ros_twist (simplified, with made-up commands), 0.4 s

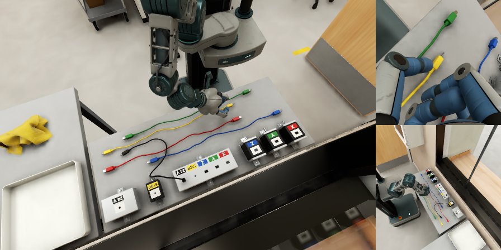R 370 -91 48, -9 70 -71, 99 12 0, 28, tips 0 -24 157, -17 0 122, 0 22 157, 22 0 94. Base. Camera 692 -316 717, -38 7 -92, 27 96 -4

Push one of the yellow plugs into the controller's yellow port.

twist: {linear: {x: -0.007, y: 0.048, z: -0.049}, angular: {x: 0.00, y: 0.00, z: -0.02}}
gripper: {position: 0.028}
thumb: {thumb_x: 0.000, thumb_y: 0.000, thumb_z: 0.000}
index: {index_x: 0.000, index_y: 0.000, index_z: 0.000}
middle: {middle_x: 0.000, middle_y: 0.000, middle_z: 0.000}
ring: {ring_x: 0.000, ring_y: 0.000, ring_z: 0.000}
cmd_vel: {linear: {x: 0.000, y: 0.000}, angular: {z: 0.000}}
